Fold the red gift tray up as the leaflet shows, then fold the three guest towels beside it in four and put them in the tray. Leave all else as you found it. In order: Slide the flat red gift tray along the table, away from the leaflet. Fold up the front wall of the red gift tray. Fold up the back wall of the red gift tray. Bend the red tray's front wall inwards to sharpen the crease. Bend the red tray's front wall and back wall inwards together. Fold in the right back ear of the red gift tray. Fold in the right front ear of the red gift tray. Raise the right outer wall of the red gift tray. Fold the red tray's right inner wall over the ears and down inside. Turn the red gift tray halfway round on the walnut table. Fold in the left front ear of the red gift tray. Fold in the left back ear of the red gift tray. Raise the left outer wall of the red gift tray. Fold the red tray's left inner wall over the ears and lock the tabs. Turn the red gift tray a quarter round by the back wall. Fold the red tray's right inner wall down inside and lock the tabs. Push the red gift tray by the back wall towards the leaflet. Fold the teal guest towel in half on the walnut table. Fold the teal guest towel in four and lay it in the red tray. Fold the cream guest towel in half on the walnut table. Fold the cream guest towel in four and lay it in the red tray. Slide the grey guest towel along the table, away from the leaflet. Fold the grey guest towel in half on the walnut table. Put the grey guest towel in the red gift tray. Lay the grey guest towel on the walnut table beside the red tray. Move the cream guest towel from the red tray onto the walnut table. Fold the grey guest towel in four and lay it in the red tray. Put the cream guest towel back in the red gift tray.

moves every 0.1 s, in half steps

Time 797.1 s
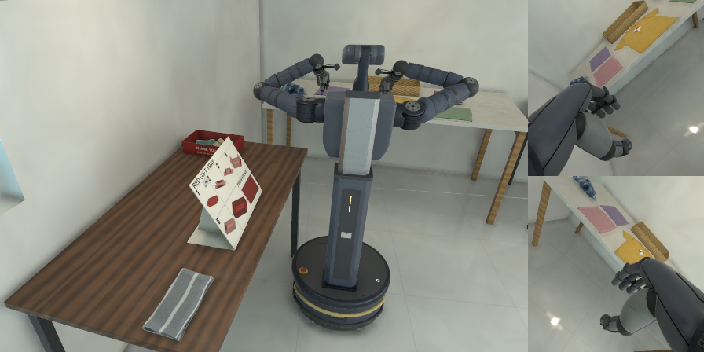C531 R656665732499599514497486599051t515514625i521580626m504580625r487581622l472582609e728635663 L577660745506599512459514410052t515487624i521420625m504420625r487420622l472418610e492652716

B509500500
hold
B500500503
B499500508
B500500514
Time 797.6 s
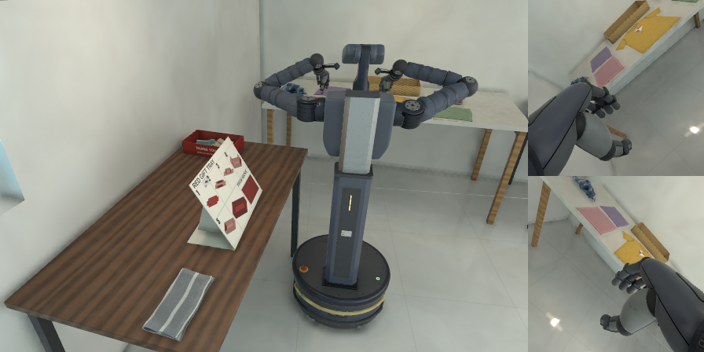C531 R656665735499599514496486599051t515514625i521580626m504580625r487581622l472582609e728635666 L577660747505599513460514409052t515487624i521420625m504420625r487420622l472418610e492652718

B500500520
B500500525
R499500501 L499500499 B500500531
B500500536
B500500541
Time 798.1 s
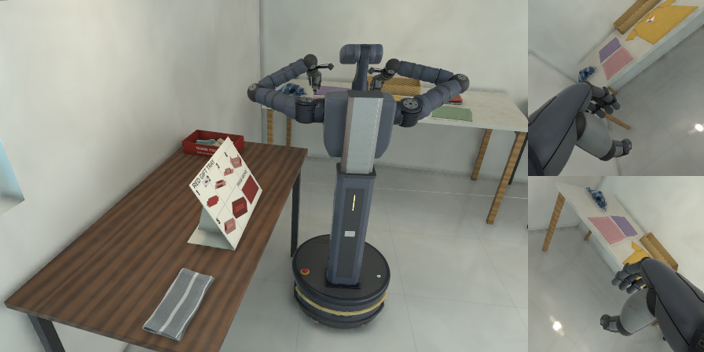C531 R645665740498599514486486598051t515514625i521580626m504580625r487581622l472582609e723635680 L565660745504599513469514406052t515487624i521420625m504420625r487420622l472418610e483652707

L497500500 B500500546
R497500500 B500500551
B500500555
B500500559
B500500564
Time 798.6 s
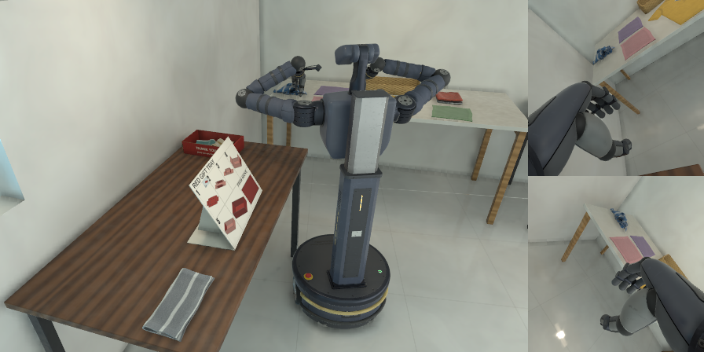C531 R621665747495599513468486594051t515514625i521580626m504580625r487581622l472582609e710635703 L542660736502599514488514402052t515487624i521420625m504420625r487420622l472418610e470652683

B500500568
B500500571
B500500574
L499500499 B500500577
B500500580
